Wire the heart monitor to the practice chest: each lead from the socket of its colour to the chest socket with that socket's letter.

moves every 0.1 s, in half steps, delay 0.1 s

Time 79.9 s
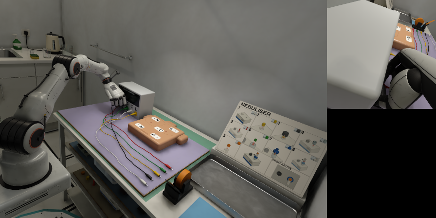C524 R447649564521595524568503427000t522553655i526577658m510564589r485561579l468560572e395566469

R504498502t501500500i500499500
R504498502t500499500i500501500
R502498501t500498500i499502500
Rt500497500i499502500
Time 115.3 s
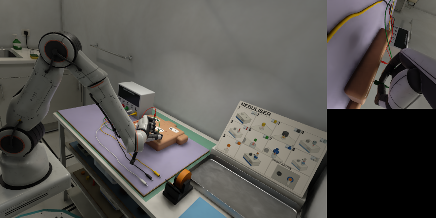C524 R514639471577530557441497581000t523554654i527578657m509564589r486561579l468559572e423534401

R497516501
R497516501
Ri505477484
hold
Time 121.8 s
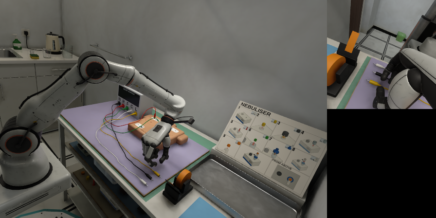C524 R516649418515596476428494431007t524546654i525587656m509562605r486557594l469555584e440549421

R497506497
hold
R498498499498500499500
hold
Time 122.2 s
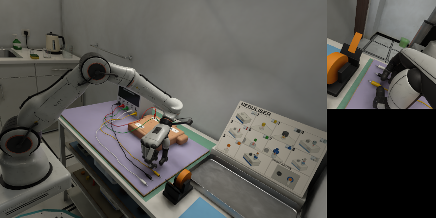C524 R516650417515595472431490428007t524546654i525587656m509562605r486557594l469555584e441550422

hold
R496506490
R493512480
R491518479
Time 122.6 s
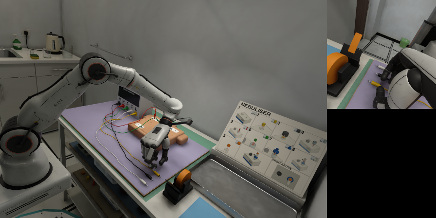C524 R515651417515595471431489428007t524546654i525587656m509562605r486557594l469555584e441550422

R493520484500502500500
R497520492
R499518497
R498514499
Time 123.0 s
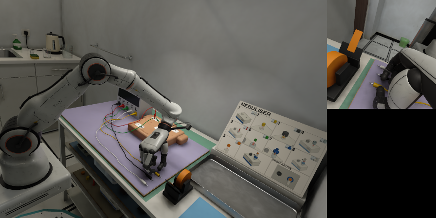C524 R515655413515595471430489429007t524546654i525587656m509562605r486557594l469555584e442551421

R498510499
R498508499
R498508499
Rt500499501
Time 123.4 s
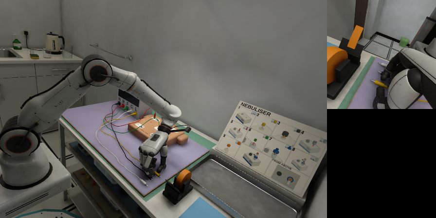C524 R515658413515594471430489429007t524546654i525587656m509562605r486557594l469555584e443552422

Ri500501500
hold
hold
Rt500498502i499501501
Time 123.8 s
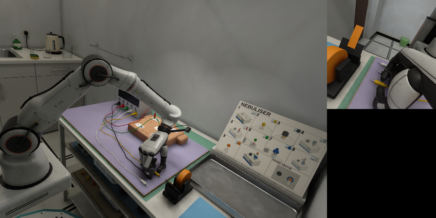C524 R515658413515595471430489429007t524547654i525587656m509562605r486557594l469555584e443552422

hold
Rt500503501i500496501
Rt500504501
Ri501495500
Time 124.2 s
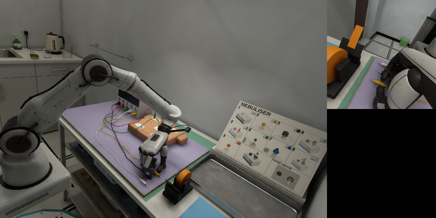C524 R515658413515595471430490429006t524547654i525587657m509562605r486557594l469555584e443552422

Rt500504500i501495500
Ri501495500
R497506497t499503500i500495500
Rt499503500i500496500
